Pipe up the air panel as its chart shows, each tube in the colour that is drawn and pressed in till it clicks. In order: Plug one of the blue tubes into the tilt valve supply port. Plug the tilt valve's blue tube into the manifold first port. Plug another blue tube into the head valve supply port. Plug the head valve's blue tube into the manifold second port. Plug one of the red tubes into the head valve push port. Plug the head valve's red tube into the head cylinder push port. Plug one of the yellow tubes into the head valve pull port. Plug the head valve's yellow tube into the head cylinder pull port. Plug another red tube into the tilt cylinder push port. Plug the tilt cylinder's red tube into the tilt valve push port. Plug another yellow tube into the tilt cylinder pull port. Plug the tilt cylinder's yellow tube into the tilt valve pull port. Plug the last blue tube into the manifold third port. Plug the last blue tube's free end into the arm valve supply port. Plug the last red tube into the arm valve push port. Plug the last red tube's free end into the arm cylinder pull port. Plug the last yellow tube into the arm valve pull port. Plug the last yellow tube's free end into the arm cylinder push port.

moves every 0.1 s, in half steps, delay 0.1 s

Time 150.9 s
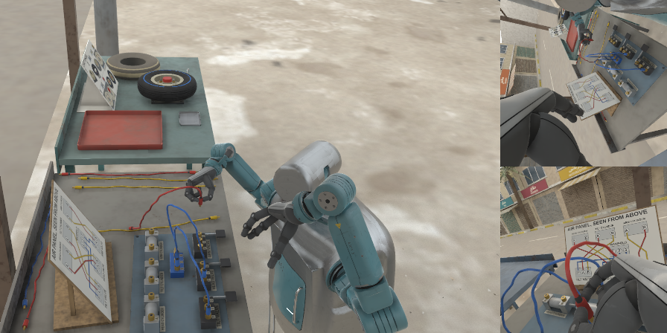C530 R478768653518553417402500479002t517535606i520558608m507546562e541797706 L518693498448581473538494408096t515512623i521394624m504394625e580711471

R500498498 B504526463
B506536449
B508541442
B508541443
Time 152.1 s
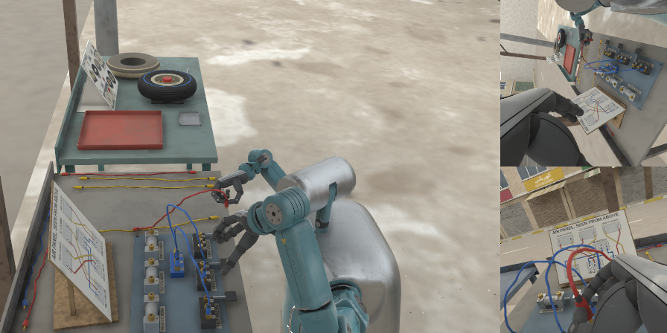C530 R499768652496553415400500505002t517534607i518558608m507546563e573797687 L498693491443581487513494401096t515512623i521394624m504394625e551711450

hold
hold
hold
R486508489
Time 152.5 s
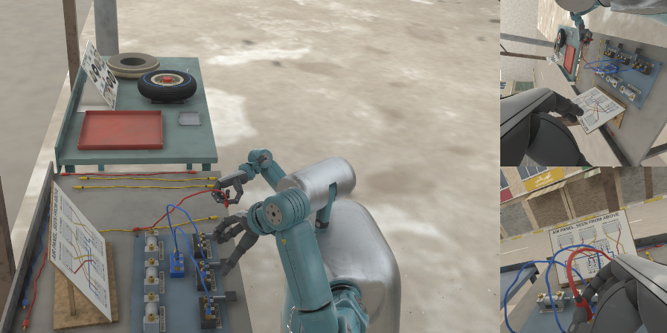C530 R499768651496553415400500504002t518534607i518558608m507546563e573797687 L498693491443581487513494401096t515512623i521394624m504394625e551711449

R470518476
R461536462
R462552454t500509496
R465566448t500511494i502489493
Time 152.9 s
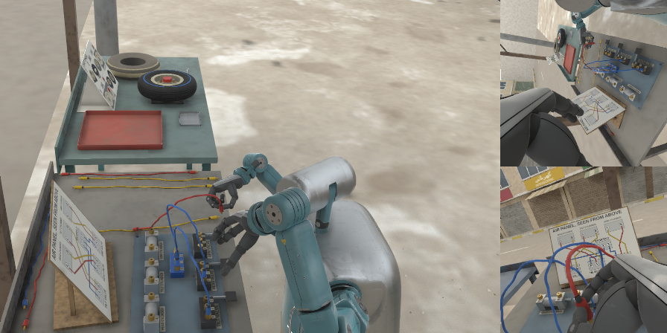C530 R494772647497553415400500504002t518534607i518558608m507546563e572798687 L498693491443581487513494401096t515512623i521394624m504394625e551711449

R470574447t501512493i503488492
R473578450t501514492i503486491
R477580453t501516491i503485490
R481578460t502517490i504483489
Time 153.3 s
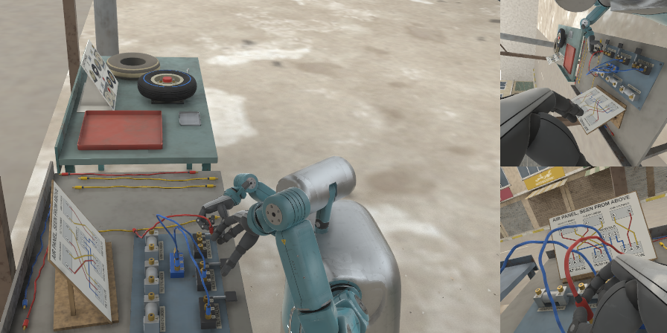C530 R487787636497553415400500504002t518535607i518558607m507546563e573803682 L498693491443581487513494401096t515512623i521394624m504394625e551711449

R484574466
R488568475
R493558484
R495546493t501516491i503485490
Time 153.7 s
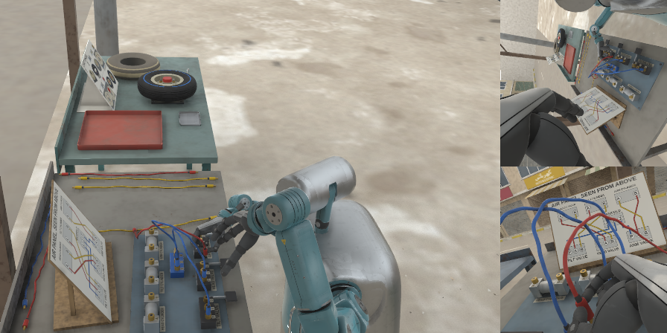C530 R484803628497553415400500504002t518535606i518558608m507546563e576808676 L498693491443581487513494401096t515512623i521394624m504394625e551711449

R496536497500500500500t500511494i502488493m500500499
R498520498t500507496i502492495
hold
hold
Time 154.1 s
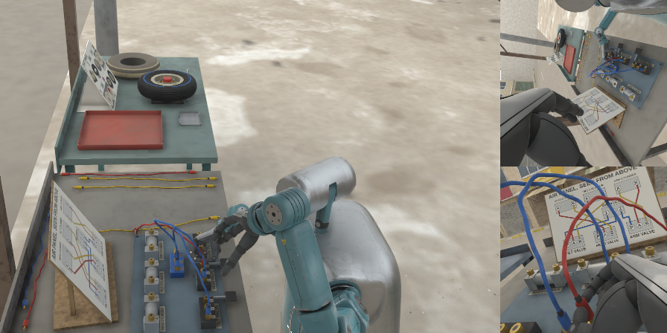C530 R483810627497553415400500504002t517535606i518558608m507546562e577809672 L498693491443581487513494401096t515512623i521394624m504394625e551711449

Ri501492495
hold
hold
hold
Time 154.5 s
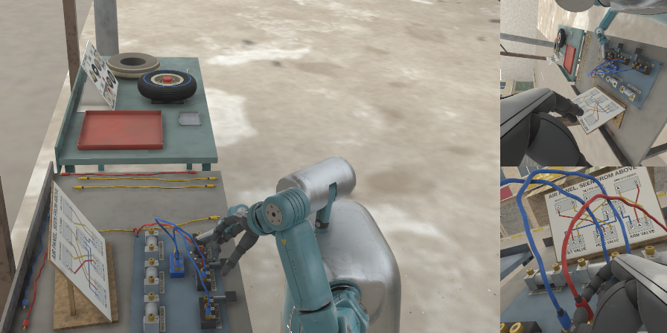C530 R483810627496553415400500504002t517534606i519558607m507546562e577809672 L498693491443581487513494401096t515512623i521394624m504394625e551711449

hold
hold
R500502502491500502500
R500506502485500505500
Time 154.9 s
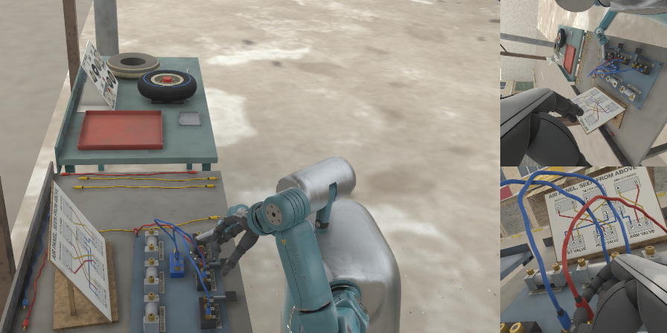C530 R483810627496553415400500504002t517534606i518558607m507546562e577809672 L498693491443581487513494401096t515512623i521394624m504394625e551711449

R500508502482500507500
R500508500482500507500
R498504500489500504500
hold
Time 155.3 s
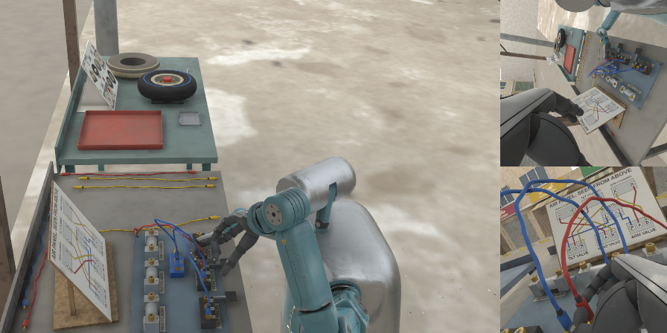C530 R483811627495542409400496504002t517534606i518558607m507546562e579812668 L498693491443581487513494401096t515512623i521394624m504394625e551711449

R500500500
hold
hold
hold
